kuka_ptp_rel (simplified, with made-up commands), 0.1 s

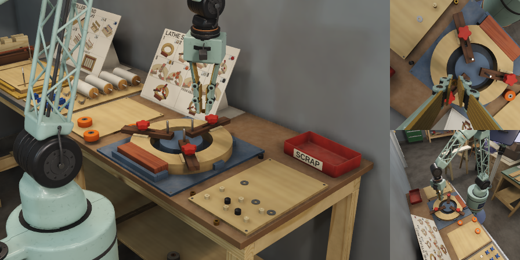R joints 93 12 123 4 44 -40, 19 -547 156, 5 -2 -100, 82 57 3, 15. Torso joints 10. Camera -1154 538 827, 67 -60 -43, -67 -74 -1

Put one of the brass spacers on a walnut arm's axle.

PTP_REL {A1 -1.08, A2 -0.73, A3 2.43, A4 1.36, A5 -3.58, A6 -2.81}
GRIP(7.4)
